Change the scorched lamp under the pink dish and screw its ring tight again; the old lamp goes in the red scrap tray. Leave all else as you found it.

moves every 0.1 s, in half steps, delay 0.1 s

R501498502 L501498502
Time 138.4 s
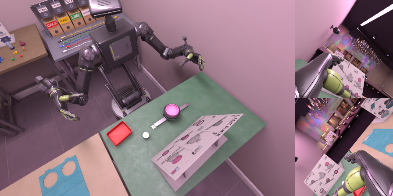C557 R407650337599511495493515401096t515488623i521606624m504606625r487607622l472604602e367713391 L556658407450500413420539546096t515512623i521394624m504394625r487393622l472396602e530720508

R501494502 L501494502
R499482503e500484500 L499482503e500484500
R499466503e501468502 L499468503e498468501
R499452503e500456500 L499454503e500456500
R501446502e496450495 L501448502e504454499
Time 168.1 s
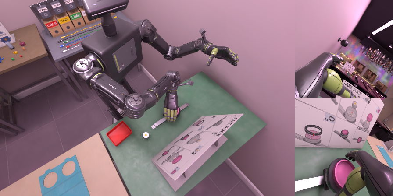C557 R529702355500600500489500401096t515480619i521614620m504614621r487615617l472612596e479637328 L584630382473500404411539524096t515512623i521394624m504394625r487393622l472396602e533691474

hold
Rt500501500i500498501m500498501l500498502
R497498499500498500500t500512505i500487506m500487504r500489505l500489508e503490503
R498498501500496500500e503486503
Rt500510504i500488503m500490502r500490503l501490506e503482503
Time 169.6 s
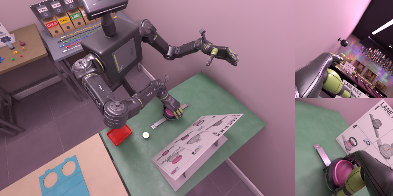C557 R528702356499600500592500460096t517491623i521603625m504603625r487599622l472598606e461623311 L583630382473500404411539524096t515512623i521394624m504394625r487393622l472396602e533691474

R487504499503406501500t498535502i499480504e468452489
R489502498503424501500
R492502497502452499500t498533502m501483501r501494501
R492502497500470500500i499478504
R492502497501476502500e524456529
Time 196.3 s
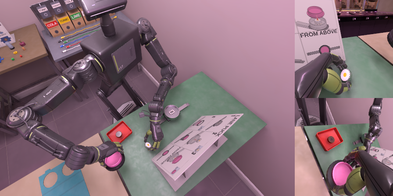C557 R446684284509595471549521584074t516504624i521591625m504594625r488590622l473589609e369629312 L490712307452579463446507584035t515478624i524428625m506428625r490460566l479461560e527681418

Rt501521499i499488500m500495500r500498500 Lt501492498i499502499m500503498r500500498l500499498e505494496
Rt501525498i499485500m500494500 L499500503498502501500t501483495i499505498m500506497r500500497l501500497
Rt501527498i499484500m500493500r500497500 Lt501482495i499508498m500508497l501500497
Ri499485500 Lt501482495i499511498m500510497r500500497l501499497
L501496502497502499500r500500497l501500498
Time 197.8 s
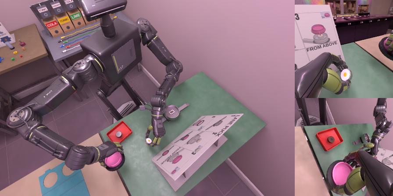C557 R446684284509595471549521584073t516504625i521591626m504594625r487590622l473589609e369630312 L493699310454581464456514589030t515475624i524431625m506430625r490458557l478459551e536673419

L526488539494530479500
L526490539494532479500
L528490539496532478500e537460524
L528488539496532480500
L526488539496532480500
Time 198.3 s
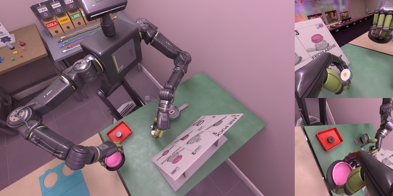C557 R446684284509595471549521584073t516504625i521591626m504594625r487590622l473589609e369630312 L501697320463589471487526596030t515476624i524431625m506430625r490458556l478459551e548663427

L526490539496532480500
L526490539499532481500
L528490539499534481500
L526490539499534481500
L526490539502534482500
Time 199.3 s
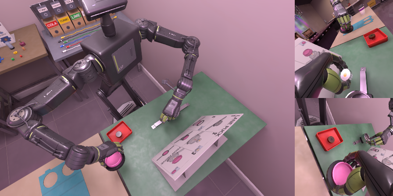C557 R446684284509595471549521584073t516504625i521591626m504594625r487590622l473589609e369630312 L516693340483598487553520582030t515476624i524431625m506430625r490458556l478459551e559647438

L528490539505534485500
L526490539505536485500
L525490537508536486500
L525492536508534488500
L523500532507528491500
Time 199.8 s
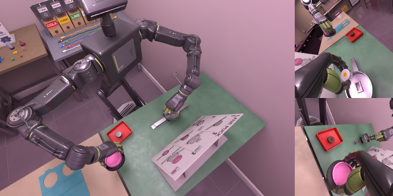C557 R446684284509595471549521584073t516504625i521590626m504594625r487590622l473589609e369630312 L523691350493600494577509563030t515475624i524431625m506430625r490458556l478459551e560644439

L516510526505522492500
L508522516502512495500
L504528509501506497500e498504494
L502524506e498504494
L501514502
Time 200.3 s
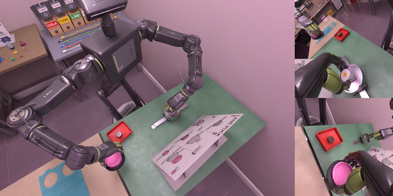C557 R446684284509595471549521584073t516504625i521591626m504594625r487590622l473589609e369630312 L528695356500600500589500546030t515475624i524431625m506430625r490458556l478459551e559644438

L499506503
hold
hold
L499500503
L498502501499500503500
L497504499499502503500
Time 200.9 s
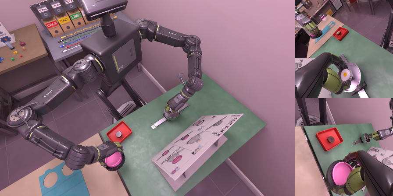C557 R446684284509595471549521584073t516504625i521591626m504594625r487590622l473589609e369630312 L528697356500600500589500546030t515475624i524431625m506430625r490458556l478459551e559645438

L497504499498502501500
L497504499498502501500
L497504499
L500506500
L499508503
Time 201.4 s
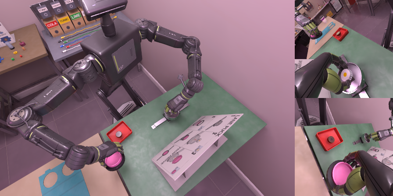C557 R446684284509595471549521584073t516504625i521591626m504594625r487590622l473589609e369630312 L528699355498600499589502545030t515476624i524431625m506431625r490458556l478459551e559647437

Rt500527497i499484500m501493500r501497500 L499504503
L499502503
hold
hold
Rt500525498i498485500
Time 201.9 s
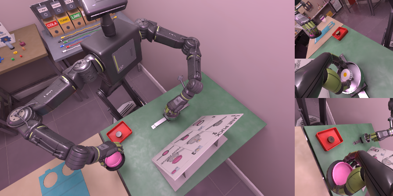C557 R446684284509595471549521584073t515504624i521590626m504594625r488590622l473589609e369630312 L528701355498600499589502545030t515476624i524431625m506431625r490458556l478459551e558648437

Rt500523498i498486500m501494500
Rt500522498i499487500r501498500
Rt501521499 L499498503
Rt501522499m500495500 L499500503
Rt501520499i498488500r500498500 L499504503t502482495i498510497r500499500
L499504503
Rt501521499 L499504503
L501506502
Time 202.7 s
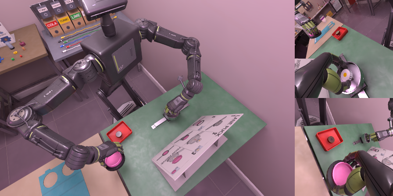C557 R446684284509595471549521584073t515504624i521590626m504594625r488590622l473589609e369630312 L528701355498600499589502545030t515476624i524431625m506431625r490457556l478459551e558648437

hold
hold
Rt502522499i499487500 L500506504500498500500t502486497i499507498m500506498
Lt501495499i500502499m500502499
L500504504500498500500t500501500i500499500m500499500
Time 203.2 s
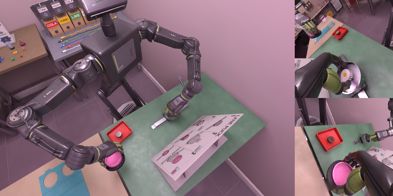C557 R446684284509595471549521584073t515504624i521590626m504594625r488590622l473589609e369630312 L527701354499600499589502545030t515477624i524431625m506431625r490457556l478459551e558648437

Lt500503500i500497500m500497500
L501498502t500504500i500495500m500495500
L499494503t500508500i500492500m500492500r500502503l500500503
L499488503t500506500r500503504l500501503
L500484504m500496501r500502507l501502506
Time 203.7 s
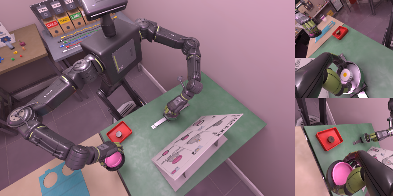C557 R446684284509595471549521584073t516504624i521590626m504594625r488590622l473589609e369630312 L527701354498600499589502546045t515484624i524423625m506423625r490458558l478459553e558648437

R501496504 L503470503500498500500
R505498509500496500500 L508460503500496500500r500500504l500500503
R518498519501490504500 L517454504497492499500l500500502
R531498531500484506500 L527456504497488497500r500500502
R547498544499476509500 L543464505496482495500e511474522
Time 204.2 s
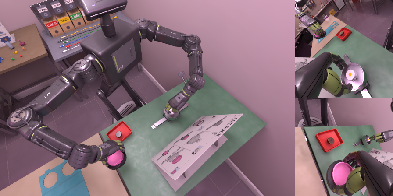C557 R449684286508596472545521587073t516504625i521590626m504594625r488590622l473589609e370629311 L530692355499600498587502550050t515486624i524422625m506421626r490460565l479460559e560645439

R559500552501468513500e565484464 L554474507495476493500e512476530
R563500557501464514500 L560478507493472494500e510482531
R566496558501464513500 L560480507492472495500
R564500561502464512500 L560480507491474493500
R564500559502464512500 L560480507491474493500
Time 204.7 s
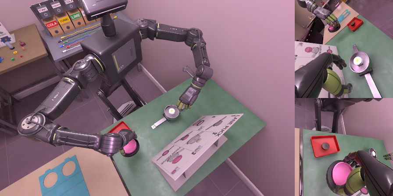C557 R465685300505597475513524596073t516504625i521590626m504594625r488590622l473589609e388625301 L546686355506600492573501569050t515486624i524422625m506421626r490460566l479461559e562639447

R566500558504464511500 L560480507492472495500
R566500558504464511500 L561480508492472495500
R564500559502464512500 L561480508492472495500
R564498559502464510500e613492503 L560480507490474495500
R566500558504464509500e614492512 L560478507490474495500e502486523
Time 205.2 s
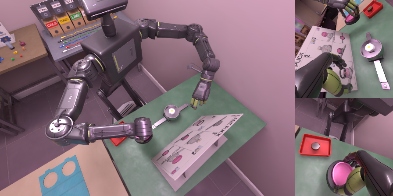C557 R483686316502598480477520595073t516504625i521590626m504594625r488590622l473589609e416624296 L563681356513598487553504585050t515486624i524422625m506421626r490460566l479461559e564637455

R566500558504464509500e610498519 L560478507490472495500
R564500559504464509500t500523498i500487500e614504529 L560480507490472495500
R564500559504464509500e613506538 L560482507488474496500
R565500556504462509500e608506546 L560480505488474496500
R563500557505462509500e605512554 L558480505488474496500
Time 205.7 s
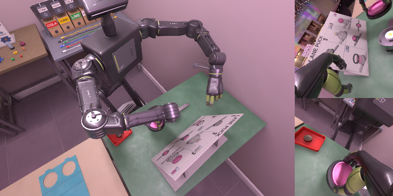C557 R500686330499599484448514584073t515504624i522590626m504594625r488590622l473589609e446623302 L578676357519596482533511594050t515486624i524422625m506421626r490460566l479461559e564634461

R563502557505464509500t501521499e599514562 L558480505488474496500
R563500557505464507500e597510572 L558478505486474497500
R562502555505464507500t501519499i499489500 L556482506487474499500
R559502552505466507500t501520499 L553482505489476498500
R547508544504472505500 L544482502490480497500
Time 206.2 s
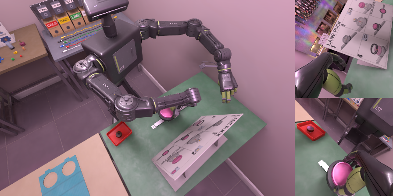C557 R520687347495599489419503559073t515504624i522590626m504594625r488590622l473589609e472626320 L597671358527593476507523597050t515486624i524422625m506421626r490460566l479461559e564635465

R534516532503478503500 L532488500492486497500
R517522517503486501500 L516490498495492498500
R505524509500494500500 L504494499497496499500
R499518503e507524512
R498512501
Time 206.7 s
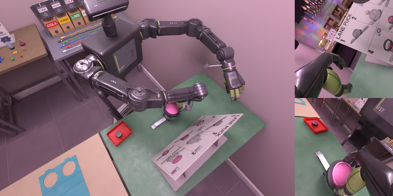C557 R527693353494599490411499546073t515504624i522590626m504594625r488590622l473589609e483632333 L604669358530591473498529596050t515486624i524422625m506421626r490460566l479461559e564634465

hold
hold
hold
hold
Rt502519499
hold
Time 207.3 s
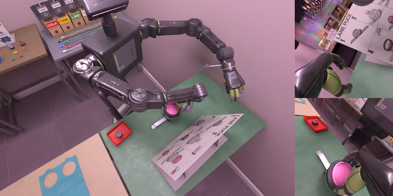C557 R527694353494599490411499546073t515504624i522590626m504594625r488590622l473589609e483634334 L604669358530591473498529596050t515486624i524422625m506421626r490460566l479461559e564634465

R495498498 L495496498
R492496497 L492496497
hold
hold
hold
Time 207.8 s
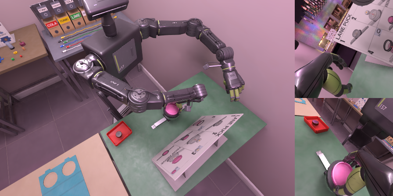C557 R526694353494599490411499546073t516504624i522590625m504594625r488590622l473589609e483634333 L604669358531591473498529596050t515486624i524422625m506421626r490460566l479461559e564634465

hold
R497500499
R497502499
R498504501
R498506501502498499500
R496508501
R496508500500500500500
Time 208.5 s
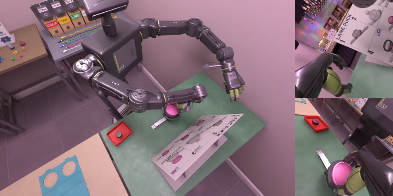C557 R527696353494599490411499546073t516504624i522590625m504594625r488590622l473589609e483635334 L604669358530591473498529596050t515486624i524422625m506421626r490460566l479461559e564634465

R496508500
hold
R496502501t500516499m501496500
Ri499490500
Rt499514500
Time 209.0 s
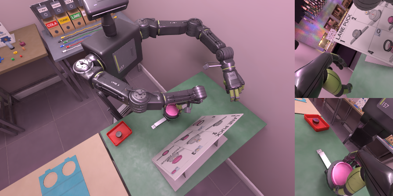C557 R527697353494599490411499546072t517505624i522590625m504594625r488590622l473589609e483636334 L604669358530591473498529596050t515486624i524422625m506421626r490460566l479461559e564634465

Rt499513500i499492500m500497500
Rt499512500
R497502499t499509500i499495500m500498500r500499500
Rt500503500i500498500m500499500r500499500
R497500499500498500500t500499500i500501500m500501500r500501500l500501500
Rt500497500i500503500m500503500r500503500l500503499
R496502500500498500500t500495500i500505500m500505500r500506500l500505498
R496504500501496497500t500483498i500510500m500517498r500512500l500510495
R494508500505496496500t499480495i500520494m500525494r500517497l500517491
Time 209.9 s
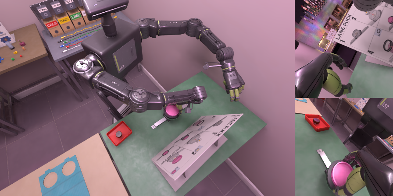C557 R527698353494599491411498545079t516501624i522594625m504595624r488593622l473591608e483636335 L604669358530591473498529596050t515486624i524422625m506421626r490460566l479461559e564634465

R494514500509494495500t499484494m500526492r500516496
R494514500512490493500m500508497r500511496
R496512501510492494500m500497501
R496508501507496495500t500499500m500494503l499504498
hold
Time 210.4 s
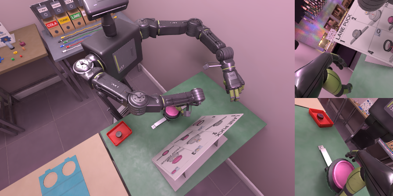C557 R527701353499600498408499539096t515480618i522614619m504619619r487614618l473606601e482638332 L604669358530591473498529596050t515486624i524422625m506421626r490460566l479461559e564634465

R496498500502498499500m500498501l499504497
Rl499503497
hold
Rt500505503i499494504m500493504r500494503l500494504
R497498499499502498500t500513506i499489506m500487504r500488504l500489508
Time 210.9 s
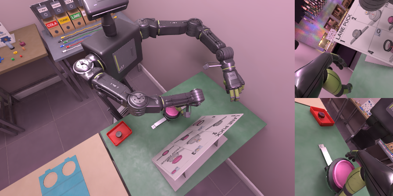C557 R527702353500600500407500538096t515479619i522614619m504615621r487614617l472611597e481639332 L604669358530591473498529596050t515486624i524422625m506421626r490460566l479461559e564634465

Rt500513505i500486505m500487503r500488503l500490507
R496498501500502500500t500512503i500488503m500489501r500491502l500493504
R496498501500508500500i500497501m500501500r500499501l500499500
R496498501499530498500t500523504i499491503m500497501e490500487
R494498502501558497500t501537503i499483504m500492501l500502499
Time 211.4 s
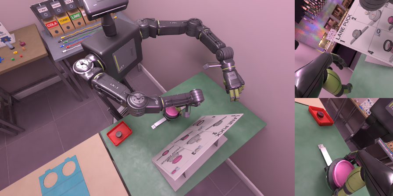C557 R526702353500600500409500541096t515490623i521603625m505604625r487601622l472599605e481639331 L604669358530591473498529596050t515486624i524422625m506421626r490460566l479461559e564634465

R493498503501586497500t501537502i499480504m500490501e457506446
R491500505501606497500t501540502i498475504m500485501r500494500l501497502e436510430
R492502507502614499500i498474504m500484501e422514427
R494502507502616499500t501540502i498475504r500495501e417508431
R496502506501616497500t501542502i498477503m500487501r501496501e413498437
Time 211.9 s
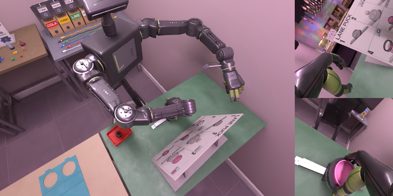C557 R526702354500600499467501594096t515491624i522603625m504604625r487600622l472599605e467640316 L603669358531591473498529596050t515486624i524422625m506421626r490460566l479461559e564634465

R498502505501612497500
R497502503501596497500e441472465
R499502503501578497500e463458478
R498504501501568497500
R498502501502562499500e489454494
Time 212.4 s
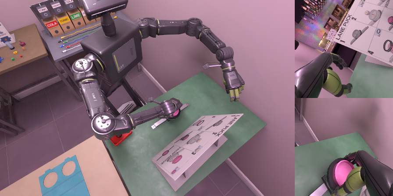C557 R526701355500600499552501586096t515491624i521602625m504604625r487600622l473598606e449634304 L603668358530591473498529596050t515486624i524422625m506421626r490460566l479461559e564634465

R498502501500556500500
R497504499499552498500e506462504
R496504500501552497500
R496502500499554498500
R497504499499564498500
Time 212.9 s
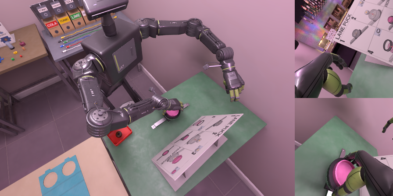C557 R526701356500600500591500542096t514491624i521603625m504604625r487601622l473598606e448624303 L604669358530592473498528596050t515486624i524422625m506421626r490460566l479461559e564634465

R499502498499576498500t504541502m500486501
R499502498499586498500e532540516
R501502497499600496500
R501502497497612497500e575540548
R502502495497616497500
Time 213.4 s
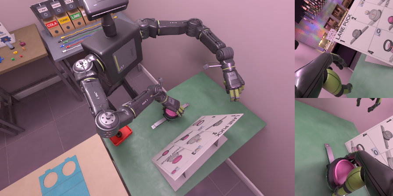C557 R527702356500600501595501470096t516492624i521603625m504604625r487601622l473598606e455634307 L604669358530591473498529596050t515486624i524422625m506421626r490460566l479461559e564634465

R500502496497618497500e577542567
R500500494497618499500e572532571
R498500494496610500500e567496566
R496500495496594500500e557466557
R496500495496570500500e541466544
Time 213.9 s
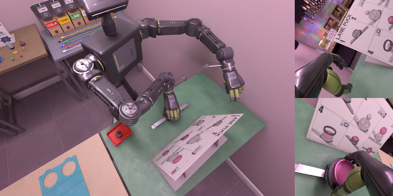C557 R528702355500600502519502402096t516492624i521603625m504604625r487600622l473598606e474640323 L604669358530591473498529596050t515486624i524422625m506421626r490460566l479461559e564634465

R495500498496536500500
Rt500541502m501486501
hold
hold
Rt499527503i498485503m500491500r500498500
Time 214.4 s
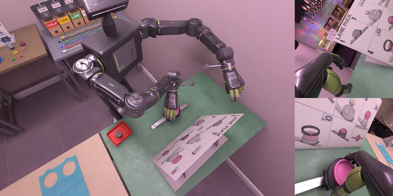C557 R528702355501600501487501401096t517491624i521603625m504604625r487600622l473598606e479636328 L604669358530591473498529596050t515486624i524422625m506421626r490460566l479461559e564634465

R497500499t500506501i500497501m500498500r500499500
Rt500499500i500502500m500502500r500502500l500501499
R496498500498494501500t500497499i500503499m500504499r500503500l500503498
R496498501498468501500t500495498i500506497m500507497r500508498l500507496
R496498501498440501500t499488494i500511494m500510495r500512495l499516490e485472478
R496498501498414501500t498490495i500508496m500506497r500510496
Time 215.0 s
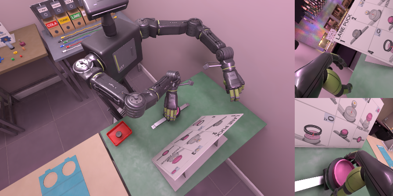C557 R528702355500600500497500400096t517487623i521607624m504608624r487604621l473598605e478635327 L604669358530591473498529596050t515486624i524422625m506421626r490460566l479461559e564634465

R495498504500394500500t498495497i500504498e454462449
R493498505500386500500t501500500
R493498503500384500500i500499500l499501499e429468439
R492498501501384502500e424466444
R490496502501384502500t499501500l499502499e425466452
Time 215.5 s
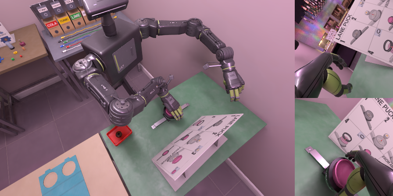C557 R528702356500600499580500440096t517479619i521614620m504614621r487614618l472611598e465625314 L603669358530591473498529596050t515486624i524422625m506421626r490460566l479461559e564634465

R492496501502392499500e443462470
R493500498502402499500l500502498e469446491
R495496498502424499500
R499492498502454499500
R501496497502474499500
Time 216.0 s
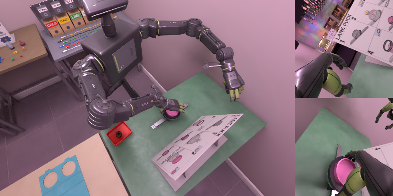C557 R526703356500600499597501525096t516480619i521614619m504614621r487614617l472612597e454612308 L603669358530591473498528596050t515486624i524422625m506421626r490460566l479461559e564634465

R497498499502478499500
R497498497500480500500e525460531
R500496496497482499500e511488511
R498498501500480500500
R494500502500478500500
